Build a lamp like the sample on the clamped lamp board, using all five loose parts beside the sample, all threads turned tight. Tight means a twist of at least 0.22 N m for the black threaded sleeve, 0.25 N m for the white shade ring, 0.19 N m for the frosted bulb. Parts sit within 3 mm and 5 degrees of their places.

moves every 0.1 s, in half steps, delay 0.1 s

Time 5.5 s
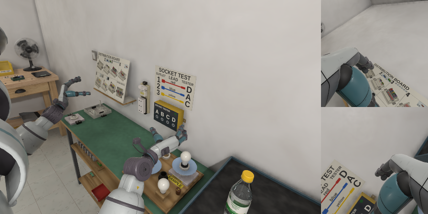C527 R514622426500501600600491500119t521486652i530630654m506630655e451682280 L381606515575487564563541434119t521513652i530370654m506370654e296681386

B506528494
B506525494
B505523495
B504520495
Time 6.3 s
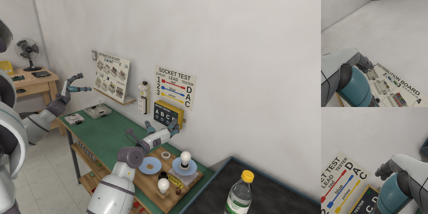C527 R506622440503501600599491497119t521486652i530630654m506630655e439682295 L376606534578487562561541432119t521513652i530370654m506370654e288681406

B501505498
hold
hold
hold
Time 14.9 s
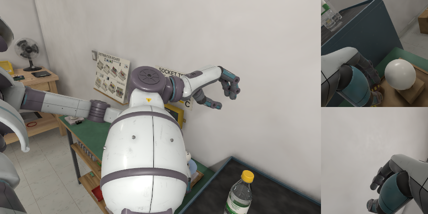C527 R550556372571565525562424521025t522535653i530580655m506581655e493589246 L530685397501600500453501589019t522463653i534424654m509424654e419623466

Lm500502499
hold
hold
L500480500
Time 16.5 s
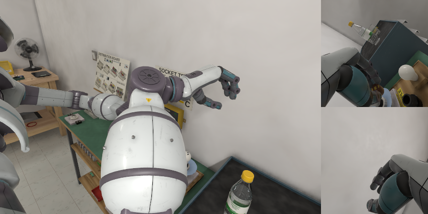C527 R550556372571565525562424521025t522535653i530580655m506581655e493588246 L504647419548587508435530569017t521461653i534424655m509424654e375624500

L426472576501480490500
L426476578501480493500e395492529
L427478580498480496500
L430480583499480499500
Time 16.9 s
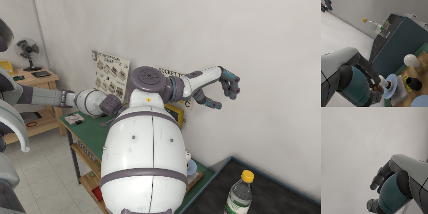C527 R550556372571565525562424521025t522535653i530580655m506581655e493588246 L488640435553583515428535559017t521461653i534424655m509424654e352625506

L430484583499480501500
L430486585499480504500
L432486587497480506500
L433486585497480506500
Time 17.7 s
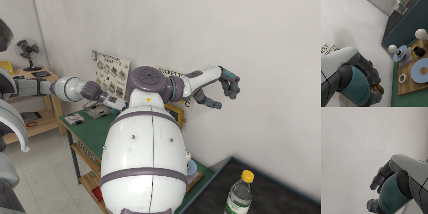C527 R550556372571565525562424521025t522535653i530580655m506581655e493588246 L458634472544586527413534535017t521461653i534424655m509424654e309610512

L430496583500480503500
L430498583500480503500
L427496583500480503500
L424500580500478503500t503490498m500504498
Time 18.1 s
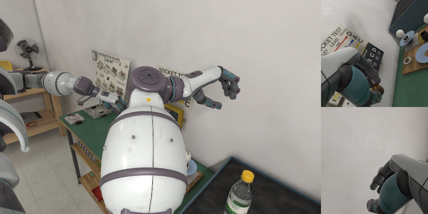C527 R550556372571565525562424521025t522535653i530580655m506581655e493588246 L442634490538587532408533521017t521461653i534424655m509424654e289598510

L423502576501478501500
L421504572501480501500
L418504569501480501500
L415508566501478501500
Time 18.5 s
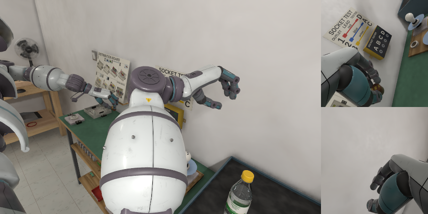C527 R550556372571565525562424521025t522535653i530580655m506581655e493588246 L425634506532587538406532507017t522462654i534424655m509424654e272583504

L412510564501478501500t501491497m500503499
L409512561503478500500t501492498i499505498m500502499e444416457
L408512557503478500500
L408514554501478501500
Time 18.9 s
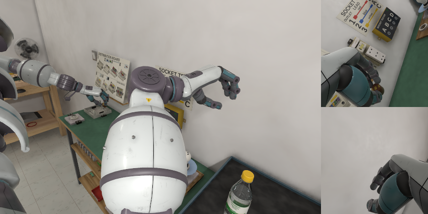C527 R550556372571565525562424521025t522535653i530580655m506581655e493588246 L405636520526586544406532492017t522462653i534424655m509424654e258564495

L406518550500478503500
L405522548499478501500
L405522548496478502500
L403524547492478503500
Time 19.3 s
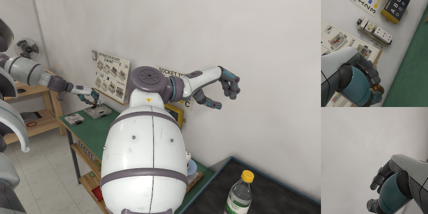C527 R550556372571565525562424521025t522535653i530580655m506581655e493589246 L384640531518587547408532477017t522462653i534424655m509424654e250551485

L404528545487478505500
L406532547485478505500
L409534550482478502500t501490498i499506499
L410540551479478502500m500503499
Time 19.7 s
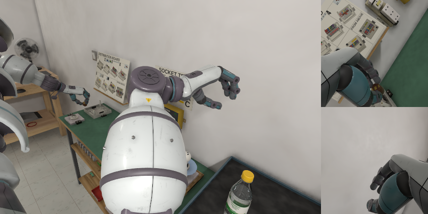C527 R550556371571565525562424521025t522535653i530580655m506581655e493589246 L363646540509591540413527459017t522462653i534424655m509424654e244543477

L413544554475478504500
L418552555472480504500t501490497i499507498
L426556554470480503500e531476525
L444554544473482503500m499504499e534488531
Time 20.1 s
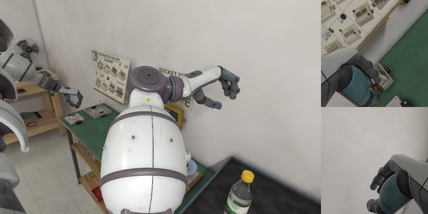C527 R550556371571565525562424521025t522535653i530580655m506581655e493589246 L345657551503597523420516442017t522461654i534424655m509424654e246536477

L461548534479486502500e537492534
L469546528482488502500e541492538
L477542522483490501500
L482538516486492501500
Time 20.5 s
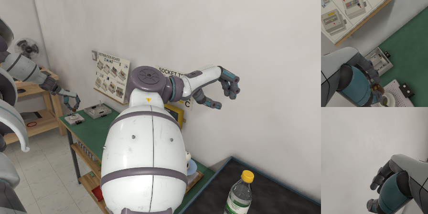C527 R550556372572565525562424521025t522535653i530580655m506581655e493589246 L336667558500600506426505432017t522461653i534424655m508424654e254534484

L488530510489494501500
L495512506
hold
L500498500
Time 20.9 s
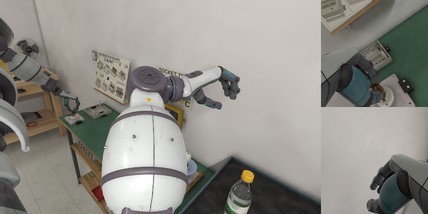C527 R550556372571566525562424521025t522535653i530580655m506581655e493588246 L334673559500600500429500430017t522461653i534424655m508425654e262532490

hold
L499502501501498501500
L496508502503494500500
L493512502503492500500
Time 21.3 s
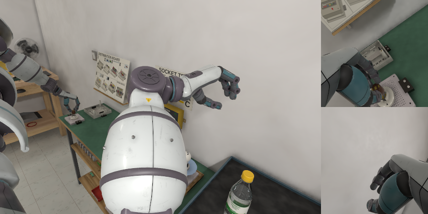C527 R550556372571565525562424521025t522535653i530580655m506581655e493588246 L334673559500600501430500429017t522461653i534424655m508425654e261532490

L493514502503492500500e465540485
L497512500e471536487
L501512499501498499500e484526494
L500510500e491516498
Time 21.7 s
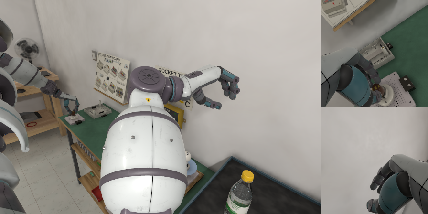C527 R550556372571565525562424521025t522535653i530580655m506581655e493589246 L333676560500600502433502426017t522461653i534424655m508425654e254540487

L500512500
L501508501
L500504500
hold
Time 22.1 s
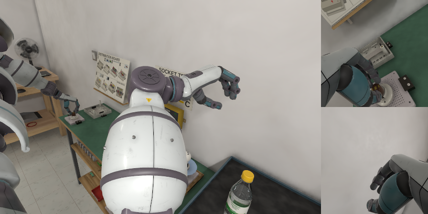C527 R550556372571565525562424521025t522535653i530580655m506581655e493589246 L333678560501600502433502426017t522461653i534424655m508425654e253543487

hold
L500500500
hold
L500502500500498500500
L500506500
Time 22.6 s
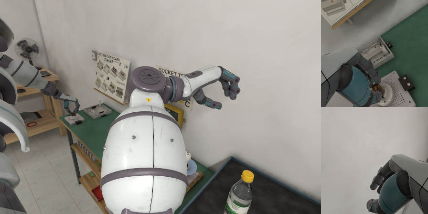C527 R550556372571565525562424521025t522535653i530580655m506581655e493589246 L333678560501600502433502426017t522461653i534424655m508425654e253543487

L500512500
L499514501
L500516500
L500514500t501495499i499504499m500502499
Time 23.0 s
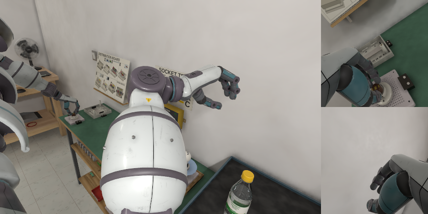C527 R550556372571565525562424521025t522535653i530580655m506581655e493589246 L332680560501600502434502425017t522461653i534424655m508425654e253546487

Lt500501500i500501500m500501500
Li500499500m500499500
Li500499500
Lt500500499i500498500m500498500
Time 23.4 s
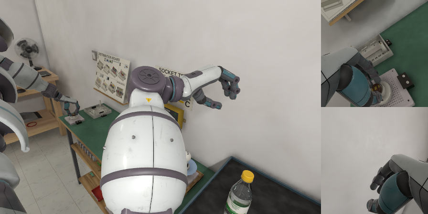C527 R550556372571565525562424521025t522535653i530580655m506581655e493589246 L333681560501600502434502425019t521463654i535423655m508424654e252547487

Lt500501500m500498500
Lt500505500i500494500m500494500
Lt500507500i499492499m500493500
Lt500505500i499494499
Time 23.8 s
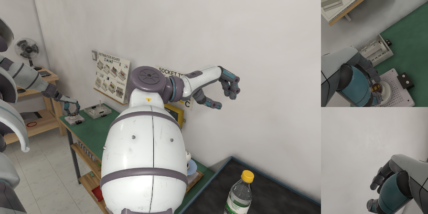C527 R550556372571565525562424521025t522535653i530580655m506581655e493589246 L333681560501600502434502425026t521466653i535419655m508420654e252547487

Lt500501500m501497500
hold
hold
Li500501500
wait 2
L500482500t500504500i500496500m500497500
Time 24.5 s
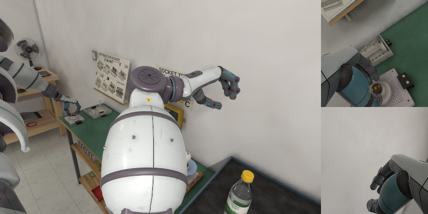C527 R550556372571565525562424521025t522535653i530580655m506581655e493589246 L333681560501600502434502425032t521468653i534416654m509415654e252547487

L501464499t500507500i500493500m500493500
L509460490506504500500t500510500i500490500m500490500
L519468479514506499500t500511500i500490500m500489500e470504473
L526472475517508499500e466514472
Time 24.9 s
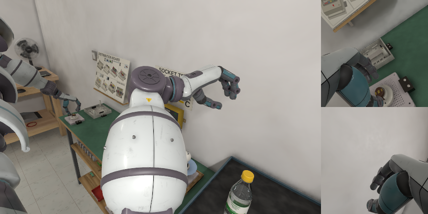C527 R550556372571566525562424521025t522535653i530580655m506581655e493589246 L334675558501600505432504427048t521476653i534408654m509407654e252543486

L535474467520510499500i500496500e469518475
L552480455524514497500e475524480
L565482446528516496500e482526487
L575482438529518494500e488530495
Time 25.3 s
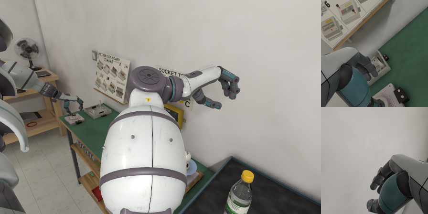C527 R550556372571565525562424521025t522535653i530580655m506581655e493588246 L343670551503598522427517434060t521482653i534402654m509402654e245547480

L583484432529520494500e494540503
L586486432527522495500
L586492432522522493500
L586492432520522493500
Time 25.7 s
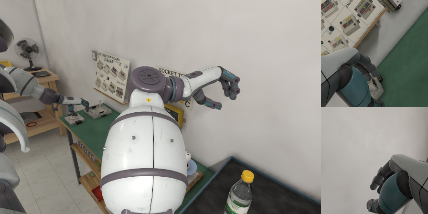C527 R550556371571565525562424521025t522535653i530580655m506581655e493589246 L361666538511591541419532451060t521482653i534402654m509402654e244555480

L588494434517522494500
L586496435512522492500
L586496435510522492500
L585496437505522494500
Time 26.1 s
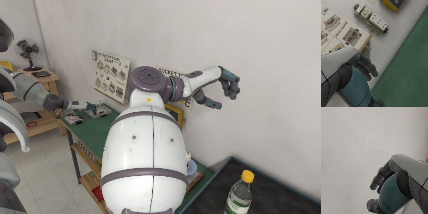C527 R550556372571565525562424521025t522535653i530580655m506581655e493589246 L381664524523585548414541468060t521482653i534402654m509402654e249562487

L585496434503522494500
L583496435501522496500
L583498435498522496500
L585498434498522496500
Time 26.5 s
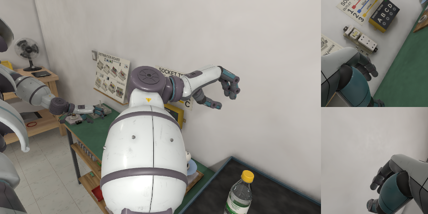C527 R550556372571565525562424521025t522535653i530580655m506581655e493589246 L399663510533583545412544483060t521482653i534402654m509402654e258571495

L585498434498522496500
L583500432498522496500
L582500434501522496500e564546534
L580500433501522496500e568544532
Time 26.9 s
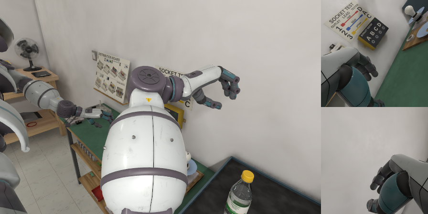C527 R550556372571565525562424521025t522535653i530580655m506581655e493589247 L418663495542582539412547497060t521482653i534402654m509402654e269582502

L583500432500522494500e572546531
L580504430500520494500e575548528
L580504430503520494500e580548525
L580500430503520494500e582546520
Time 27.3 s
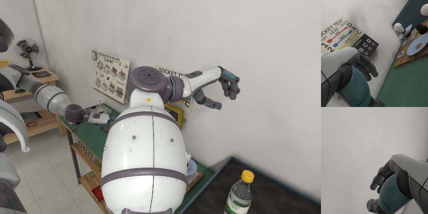C527 R550556372571566525562424521025t522535653i530580655m506581655e493589247 L436663481550580533414549511060t521482653i534402654m509402654e285592509

L579504428503522494500e584546517
L579504428503522494500e587544514
L579504428503520494500e591540513
L580506430500520497500e597532510
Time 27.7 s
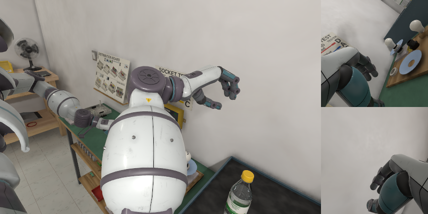C527 R550556372571566525562424521025t522535653i530580655m506581655e493589247 L454664465558577526419552525060t521482653i534402654m509402654e303601513

L580506427499520501500e604524508
L582506428500520506500e612510508
L582508428500520508500e621494507
L583506430499520513500e630478505
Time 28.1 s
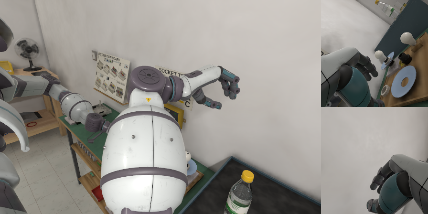C527 R550556372572565524562424521025t522535653i530580655m506581655e493589247 L472666449559578518422550537060t521482653i534402654m509402654e326607516

L583508430498520517500e640460501
L583510430497520521500e651440494
L585508431498520526500
L585512431499520531500
